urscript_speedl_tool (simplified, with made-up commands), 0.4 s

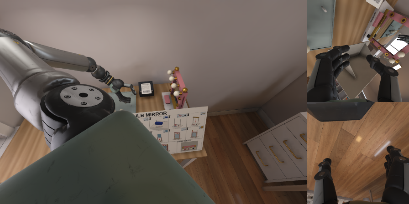R 264 1116 -312, 8 99 -9, 73 1 69, 126, tips 0 -79 143, 23 77 145, 0 78 144, -23 78 145. L -143 586 491, 72 67 -20, 68 -63 37, 42, tips 0 31 145, 23 -29 147, 0 -29 146, -23 -29 146. Base. Head 49 53. Camera 1527, 0 80 60, 100 0 0

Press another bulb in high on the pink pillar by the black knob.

right: speedl(in_tool([0.000, -0.001, 0.000, 0.00, 0.00, 0.00]), a=5)
right: rq_move(0)
right: set_thumb([0.000, 0.000, 0.000])
right: set_index([0.000, 0.000, 0.000])
right: set_middle([0.000, 0.000, 0.000])
right: set_ring([0.000, 0.000, 0.000])
left: speedl(in_tool([-0.051, -0.243, 0.023, 0.94, 0.15, -0.73]), a=5)
left: rq_move(169)
left: set_thumb([0.000, 0.000, 0.000])
left: set_index([0.000, 0.000, 0.000])
left: set_middle([0.000, 0.000, 0.000])
left: set_ring([0.000, 0.000, 0.000])
set_base([0.000, 0.000, 0.000])
set_head([0.00, 0.00])
